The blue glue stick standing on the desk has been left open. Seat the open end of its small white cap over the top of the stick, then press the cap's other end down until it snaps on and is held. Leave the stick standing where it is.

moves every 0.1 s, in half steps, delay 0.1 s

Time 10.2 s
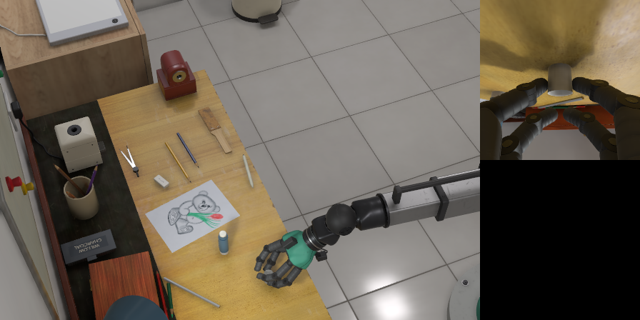C550 R504899495428567483523500403023t518481647i518520647m482511647r482489647e573858511

Rt500509497i500487496m500490495r500510495
Rt500518492i500475489m500479487r500521487
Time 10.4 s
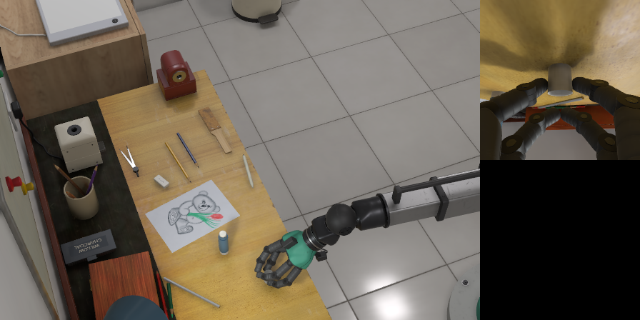C550 R504899495428567483523500403023t518481647i518520647m482507647r482493647e573858511

Rt500524489i500467483m500471480r500529480
hold
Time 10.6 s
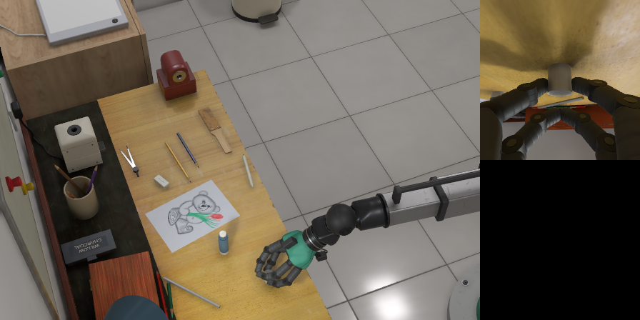C550 R504899495428567483523500403020t518482647i518518647m482506647r482494647e573858511

hold
R500492500i500468484e500492500
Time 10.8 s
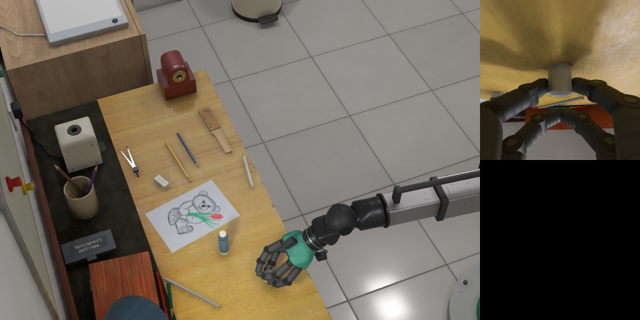C550 R504899495428567483523500403018t518483646i518517646m482505645r482495645e573858511

R500476500e500476500
R500460500e502462502
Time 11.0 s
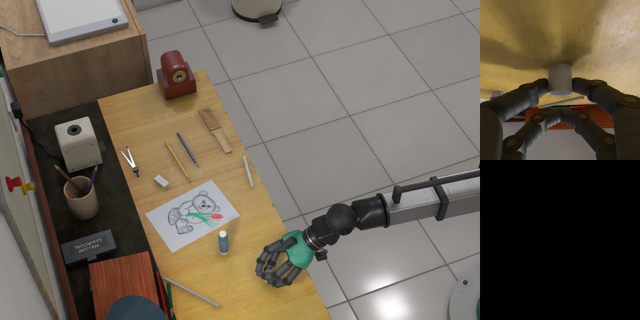C550 R504899495428567483523500403018t518484646i518517646m482505645r482495645e573857511

R500448500e504456502
R500442500e508456503
